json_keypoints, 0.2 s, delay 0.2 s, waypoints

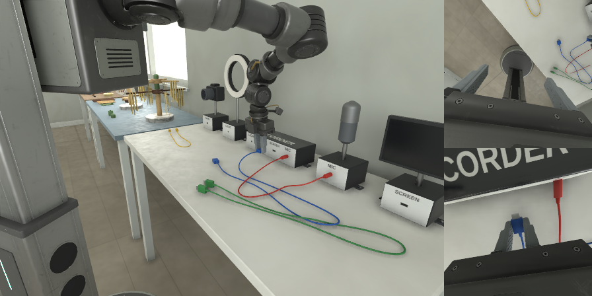R 519 -365 55, 11 -7 -99, -55 -84 0, 21. L 380 73 483, 0 0 -100, 0 -100 0, 110. Base. Camera -382 -575 392, 87 36 -34, 38 -93 -1
{"right": {"points": [505.5, -356.6, 173.9, 530.1, -347.8, 55.0, 507.7, -381.9, 54.8]}, "left": {"points": [379.8, 72.7, 602.8, 379.8, 7.8, 482.8, 379.7, 137.8, 482.8]}, "base": [0.0, 0.0, 0.000]}

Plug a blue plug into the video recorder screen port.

{"right": {"points": [519.6, -367.7, 162.8, 538.6, -368.0, 43.9, 527.3, -384.5, 43.8]}, "left": {"points": [379.6, 73.8, 603.2, 379.6, 8.8, 483.2, 379.5, 138.8, 483.3]}, "base": [0.0, 0.0, -0.001]}
